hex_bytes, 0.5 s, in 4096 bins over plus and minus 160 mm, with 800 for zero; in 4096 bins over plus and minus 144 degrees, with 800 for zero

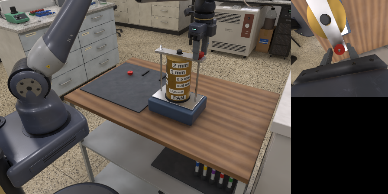R 189 333 786, -1 100 0, 67 0 74, 48. Base. Camera 628, -2 55 84, 100 4 0

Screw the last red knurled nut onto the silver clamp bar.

AC97C75C38057FF695900800800800
